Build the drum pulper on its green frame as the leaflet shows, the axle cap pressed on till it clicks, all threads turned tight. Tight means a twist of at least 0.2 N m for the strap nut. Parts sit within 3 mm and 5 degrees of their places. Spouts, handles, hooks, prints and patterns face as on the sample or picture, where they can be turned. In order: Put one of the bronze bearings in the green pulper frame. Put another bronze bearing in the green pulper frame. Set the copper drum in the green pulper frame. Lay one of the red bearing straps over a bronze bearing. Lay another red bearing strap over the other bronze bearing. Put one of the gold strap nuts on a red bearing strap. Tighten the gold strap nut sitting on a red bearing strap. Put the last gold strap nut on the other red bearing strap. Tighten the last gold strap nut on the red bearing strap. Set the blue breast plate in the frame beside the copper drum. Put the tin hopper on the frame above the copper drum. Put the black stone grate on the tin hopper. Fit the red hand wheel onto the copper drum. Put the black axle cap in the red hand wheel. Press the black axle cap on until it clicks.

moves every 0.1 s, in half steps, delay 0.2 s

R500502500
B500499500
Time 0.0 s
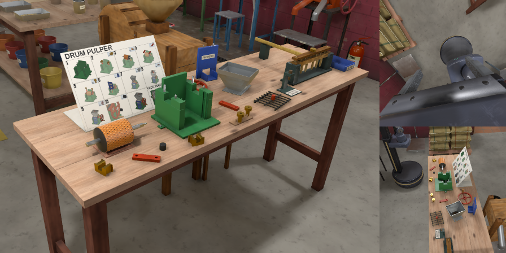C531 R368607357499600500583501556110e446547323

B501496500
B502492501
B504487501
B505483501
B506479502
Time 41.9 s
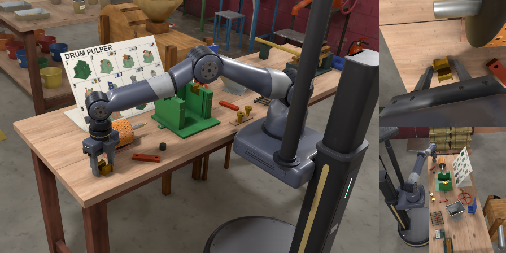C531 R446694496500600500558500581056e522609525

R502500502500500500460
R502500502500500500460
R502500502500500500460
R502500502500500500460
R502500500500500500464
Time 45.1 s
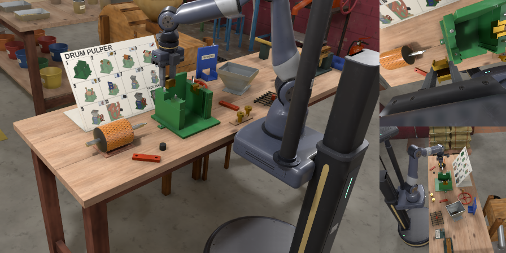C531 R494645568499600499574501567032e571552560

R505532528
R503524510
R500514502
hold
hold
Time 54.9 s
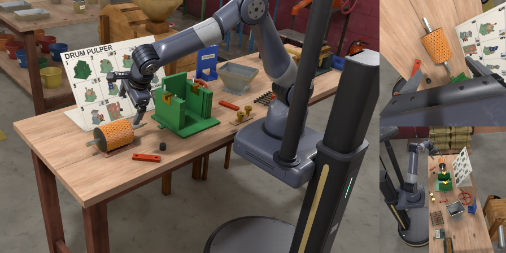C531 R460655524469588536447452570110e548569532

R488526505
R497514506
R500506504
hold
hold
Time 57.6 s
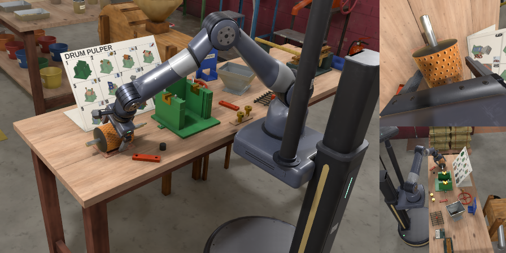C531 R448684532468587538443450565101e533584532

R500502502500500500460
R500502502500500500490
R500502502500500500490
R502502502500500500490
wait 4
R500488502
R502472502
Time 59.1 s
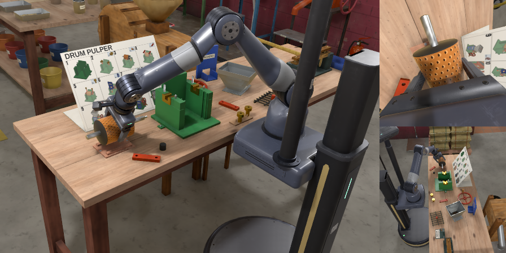C531 R450672533468587538443450565089e539576534

R569416525
R574424533
R576430538
R577438544
R579442548
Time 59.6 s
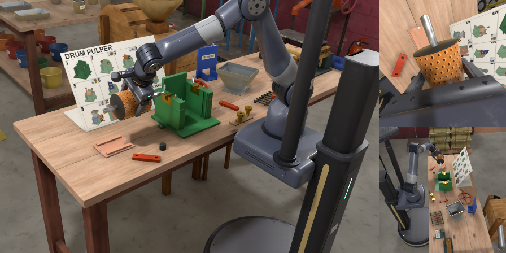C531 R467650540468587538443450565089e560559541

R580448552500500500500
R580454558
R581460566
R578466571
R574474577
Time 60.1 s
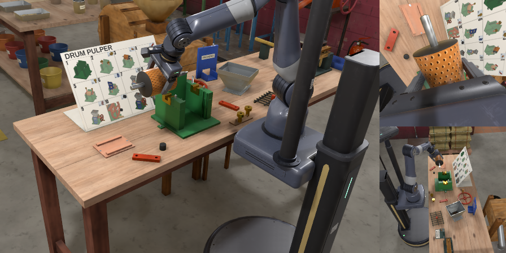C531 R488636554468587538443450565089e584548551

R569484583500500500500
R559498588
R551514591
R531538585
R513558571
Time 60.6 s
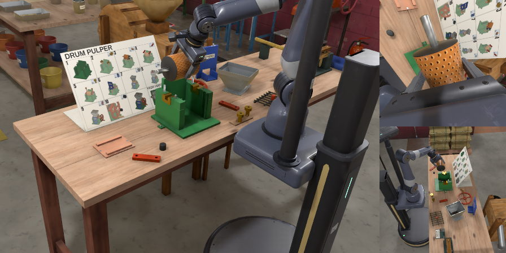C531 R506632576467587537443450565089e603546555

R501568546
R496566524
R495552509
R498534502
R500514500
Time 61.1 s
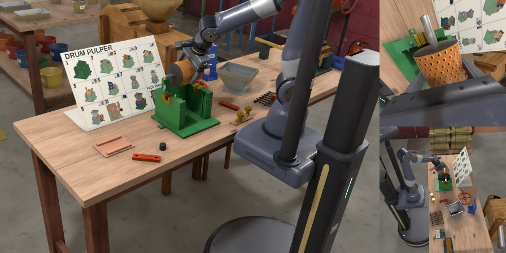C531 R508646590467587538443450565089e595547556

hold
hold
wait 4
R502506496500498502500
R501514494
R501524494498498502500
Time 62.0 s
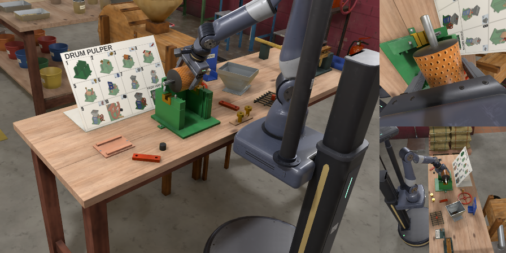C531 R508651590468587538443450565089e592547557

R501530494498498502500
R502530496500498502500
R500528496
R498522498
R498518498
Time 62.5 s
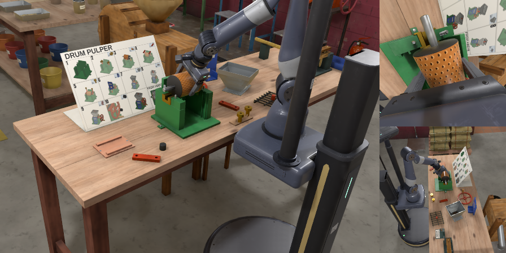C531 R508658589466586537442450564089e587548558

R498518498
R498518498
R498518498
R498516498
R498512498
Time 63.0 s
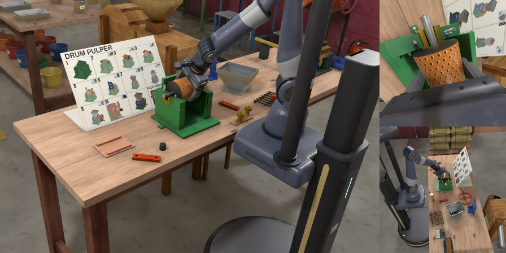C531 R508664589466586537442450565089e582549559

R498508498
hold
hold
hold
R498504498498498502510
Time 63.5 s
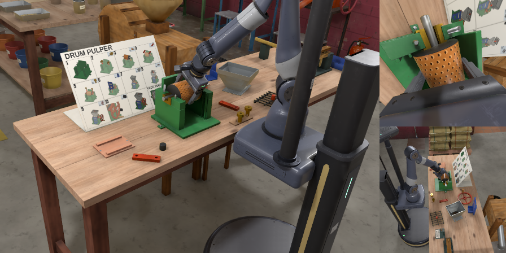C531 R508666589466586537443450565089e580549559

hold
hold
hold
hold
hold
R506490497
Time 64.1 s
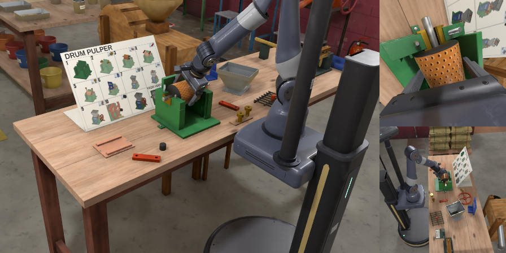C531 R507666589466586537442450564099e580549559

R511478491
R516466484
R518458480500500500511
R522452478
R521450474
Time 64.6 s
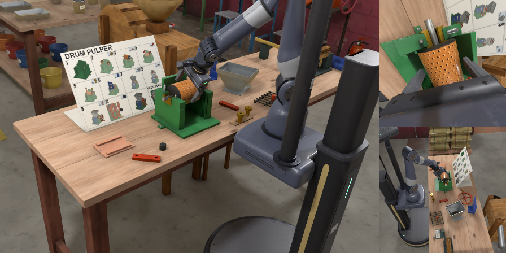C531 R510659586465586537443449564104e589547557

R512454461500498496500
R498462442501494492500
R478478422503486486500
R463498409502480480500
R454516406502476476500
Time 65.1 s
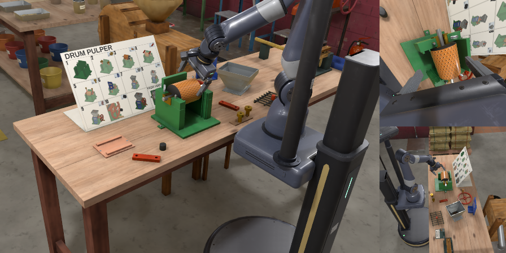C531 R512648575467587536438451562110e600546555

R448524407503474474500
R447530411501472474500
R447534413499472472500
R447538413499472472500
R447542415497472474500
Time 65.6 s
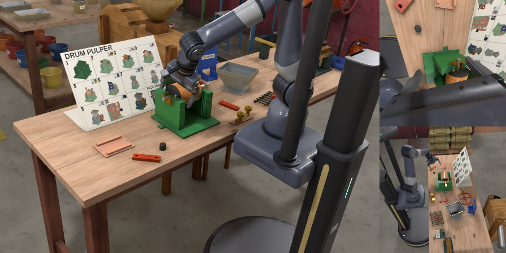C531 R499652549481593533416467543110e581549549

R447546417497470474500
R450548421496470476500
R452556422496474478500
R455564428496476480500
R467568449495484486500
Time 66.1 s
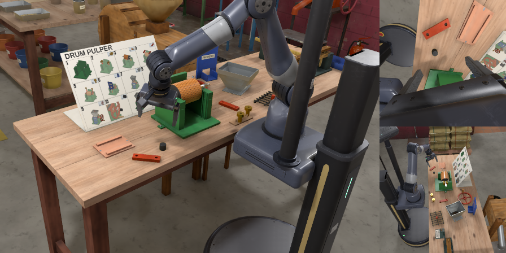C531 R484666524497596528402493516110e552565535

R479566468495490492500
R488552485
R497532494
R502514502
R500506502
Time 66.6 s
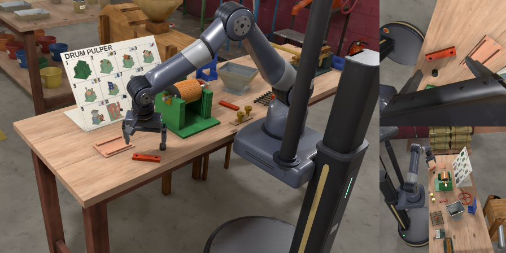C531 R479680516502597526400500508110e542575529

hold
hold
R502500502
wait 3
R502514500
R504526500
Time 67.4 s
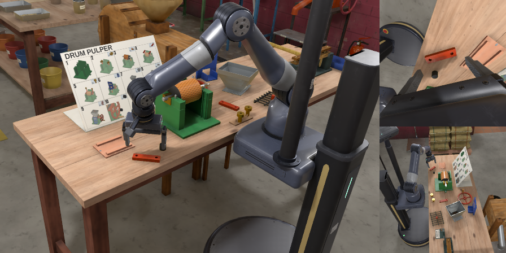C531 R479681516502597526400500508110e541576529

R506536499
R504540500
R502542500
R500534500
R502524500
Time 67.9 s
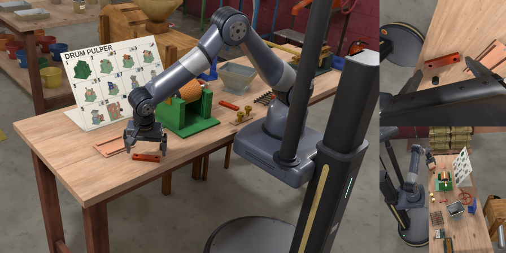C531 R479689516502597526400500508110e539579527

R502514502
R502508502
R500504502
hold
R500502502500500500460
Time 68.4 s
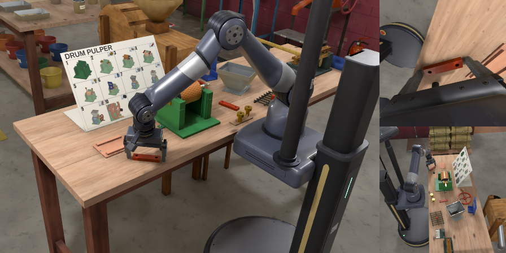C531 R479694516502597526400500508110e537582526

R502502500500500500460
R502500500500500500460
R502500500500500500460
R500500502500500500490
R500500502500500500490
R500500502500500500490
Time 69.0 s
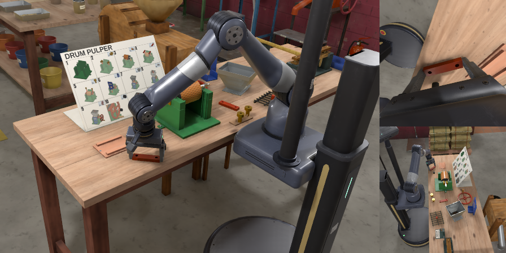C531 R479694515502597526400500508094e537582526

hold
hold
R502500500
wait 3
R502488502
R502470502
R503444512500502500500
R506426523500508500500
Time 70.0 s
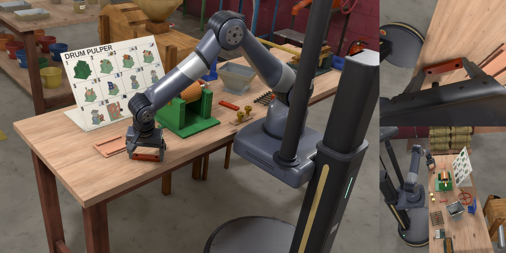C531 R479692516502597526400500508094e538580527

R514418543498516500500
R520416558498526500500
R521422570498532500500
R522428576500534500500
R522434580500534500500
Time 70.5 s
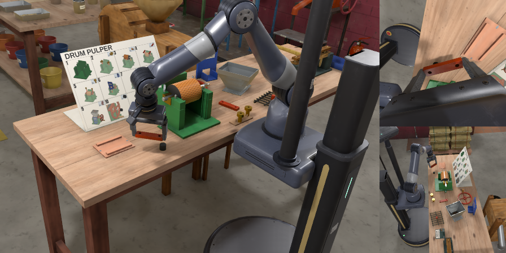C531 R482673524505597524402500520094e545570534

R525438584500534500500
R525440588500534500500
R525442588502534500500
R525444590502534498500
R525450592502534498500
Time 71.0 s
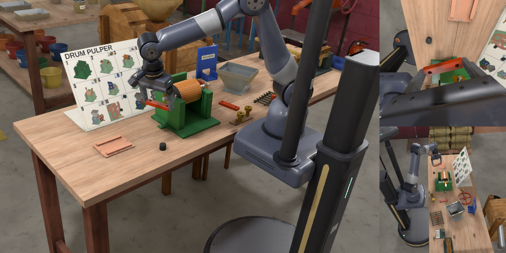C531 R487655546512597521413500549094e555560547

R525462592502530500500
R525478584502524500500
R519504566502516498500
R512528543502508498500
R506534521
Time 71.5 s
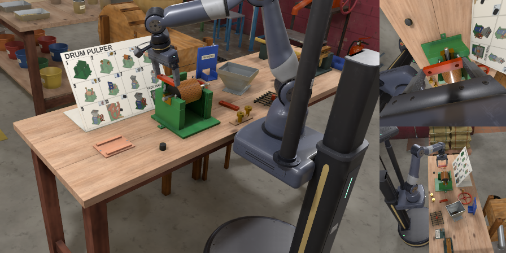C531 R494643570518597517431500572094e562556557

R503528508
hold
R500506500
hold
hold
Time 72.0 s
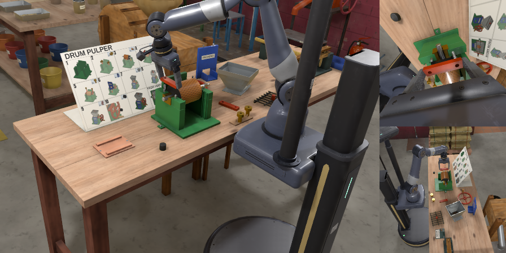C531 R495650576520597517434500575094e560557559

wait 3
R502504500
R502508502500500502500
R500514502
R500516502498500502500
R500518500
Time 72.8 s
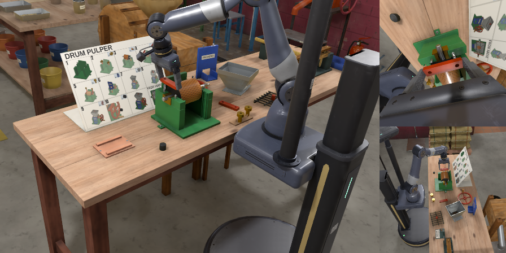C531 R495651577519597517434499575094e560557559

R502518500
R502518500
R500518500
R500520500
R502520500
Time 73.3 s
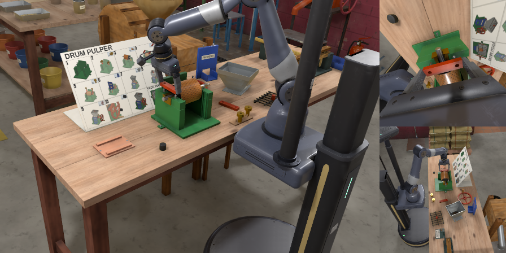C531 R495655577518597517434500575094e559558560

R502520500
R500518500
R500514500
R502508500
hold
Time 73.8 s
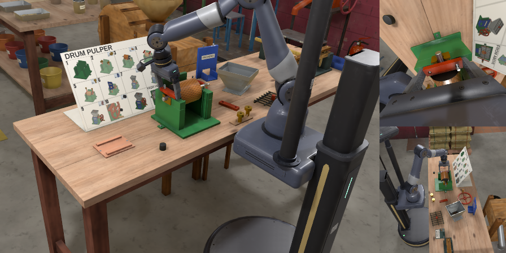C531 R495661577518597517434500575094e556560560

R500502502
R500502502
hold
hold
R502502500500500502511
hold
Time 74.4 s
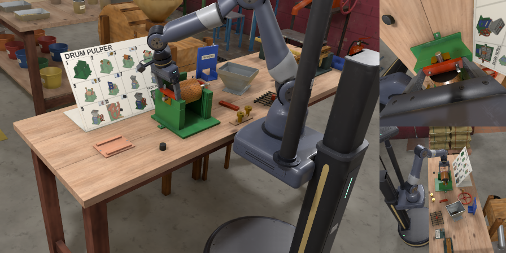C531 R495661577518597516434500575094e556560560

hold
hold
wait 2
R498490498
R496476496500500500505
R493462495
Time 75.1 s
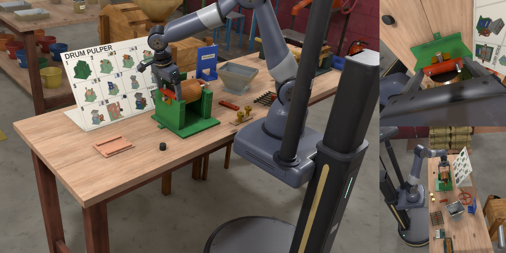C531 R495661577518597516434499575105e556560560

R495454492
R500444496
R511440505
R537448524498498500500
R563460542496496502500
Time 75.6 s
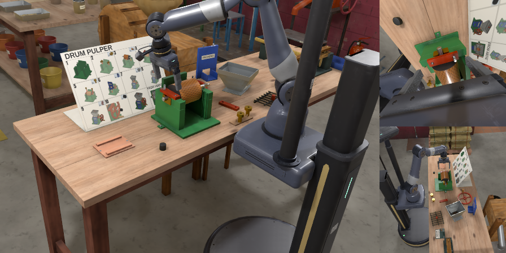C531 R494646576518597516434499575110e562556559

R578476552494496505500
R584490558494496505500
R584504558494494505500
R582512558494494505500
R582522558494494505500
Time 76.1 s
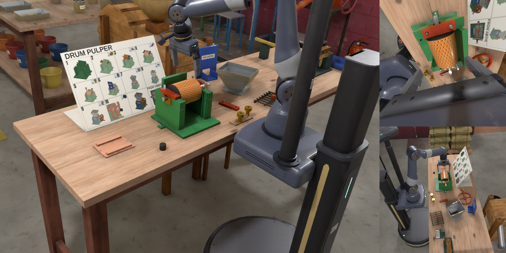C531 R514641590513598512430500572110e581549561

R580530556492494505500
R578536554493494507500
R576542553495494507500
R576550553494492505500
R569554549494492505500
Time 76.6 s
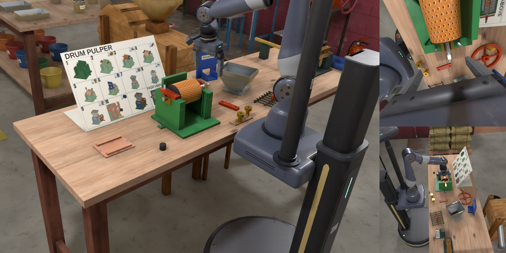C531 R536649605507600506426501568110e593547562

R569564547495494507500
R563570544497494506500
R556576541496494504500
R550582535496496502500
R535578525498498502500
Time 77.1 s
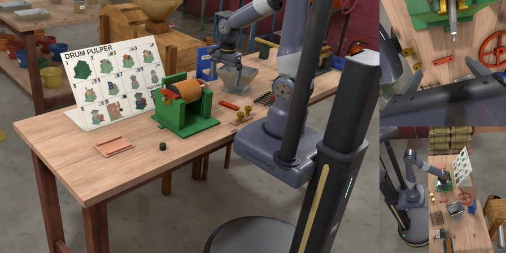C531 R553666618501600501422500563110e591548570

R522566516500498502500
R511550509
R502530504500500500500
R500516500
hold
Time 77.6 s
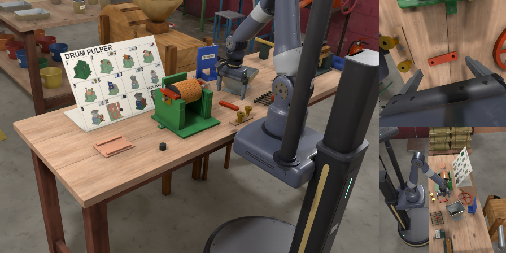C531 R559681622500600500421500562110e586552582

hold
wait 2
R502514502
R502528502
R502538502
R502538500
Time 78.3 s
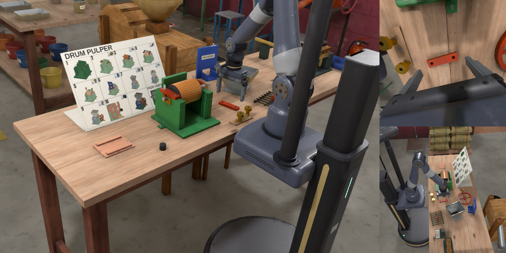C531 R559684622500600500421500562110e583554586

R502536500
R500532500
R500522500
R500514500
hold
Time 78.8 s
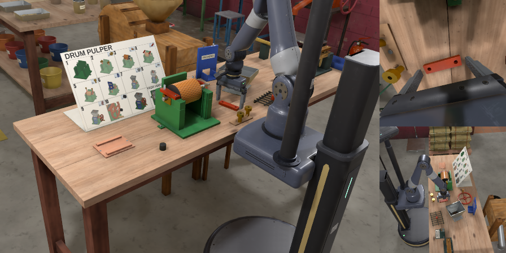C531 R559692622500600500421500562110e580557592

R500504500
R500502500500500500460
R502502500500500500460
R502502500500500500460
R500502500500500500460
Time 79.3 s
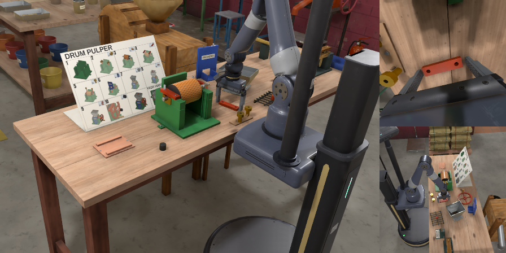C531 R559694622500600500421500562100e579558593

R500502500500500500490
R500502500500500500490
R500502500500500500490
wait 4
R502488500
R500470498
R496442496
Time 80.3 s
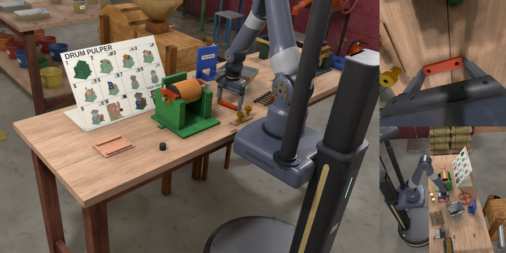C531 R559693623500600500421500562094e579558592

R489420493500502500500
R481406488500504500500
R472400485500508500500
R464402480500510500500
R455406474500510500500
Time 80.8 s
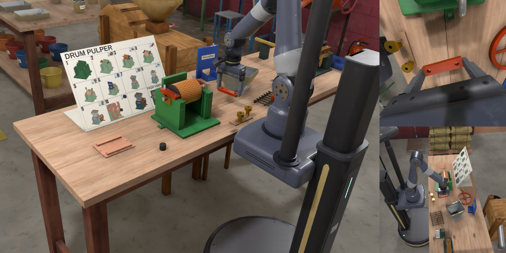C531 R556674621500600501423500564094e587551579

R447412469498508500500
R440418466498508500500
R432428463500510500500
R426442459500510500500
R421464456500508500500
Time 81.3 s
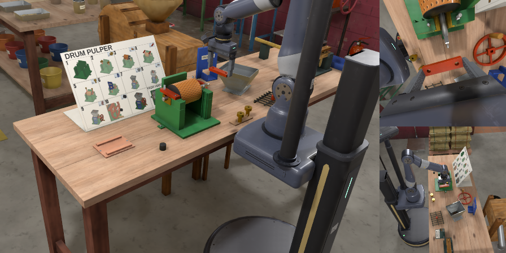C531 R542649612500600500429500570094e595547563

R426490459498506500500
R443520470498504502500
R464544482500502502500
R483546490
R496532496
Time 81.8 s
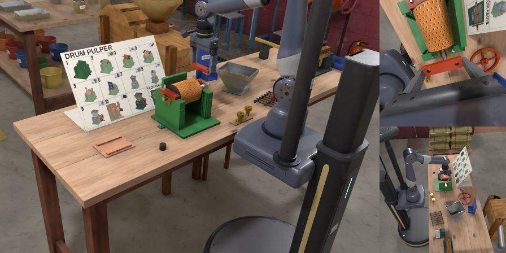C531 R524645602500600500433500574094e590548563

R502516500
hold
hold
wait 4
R500506502500502500500
R500512502
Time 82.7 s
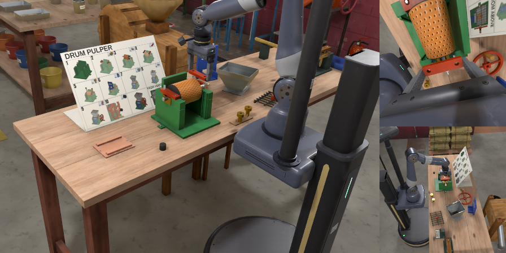C531 R523651601500600500433500574094e586549565

R500516502498502502500
R500518502
R502520502
R502520500
R500522500
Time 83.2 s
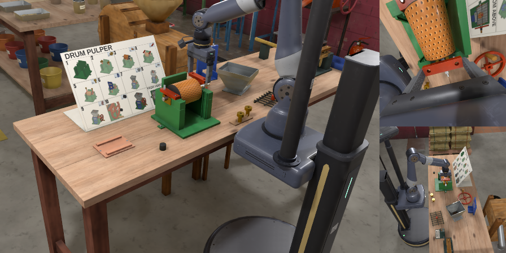C531 R522654602499600500434500575094e584549566

R500522500
R500522500
R502520500
R500516500
R500510500
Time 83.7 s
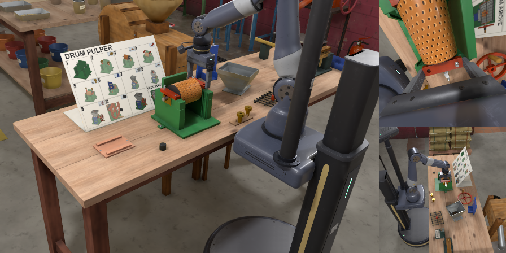C531 R522660602499600500434500575094e581550568

hold
hold
hold
R502504500500500500511
hold
hold
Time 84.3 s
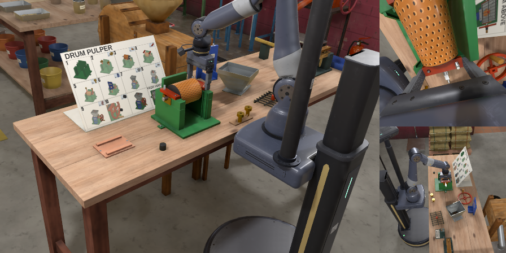C531 R522661602499600499434500575094e580550569

R500502500
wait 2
R500490500
R502478500500500500460
R502464500500500500460
R502454502500500500460
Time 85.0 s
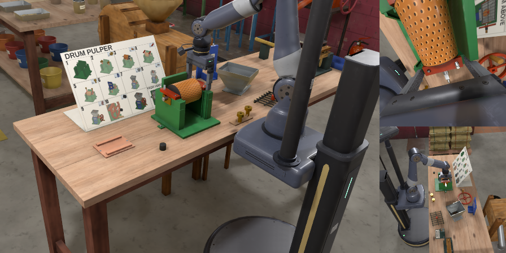C531 R522660602499600500434500575104e581550568

R506446499500500500460
R516444496500498500467
R533456489500496500500
R553474483500492500500
R572500477500488500500
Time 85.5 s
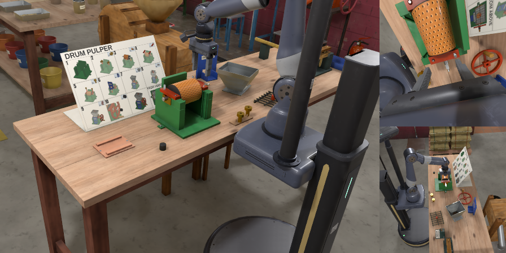C531 R525646601499600500434500575059e588548564

R586520471500486500500
R589536469500486498500
R585544469500486498500
R584552471500486498500
R580558474500484500500
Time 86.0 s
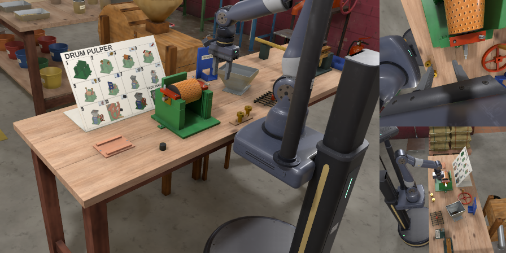C531 R545649594500600500425500567048e604546555

R570568477500486500500
R556572480500488498500
R539570486500490498500
R523562492
R510544497500498500500
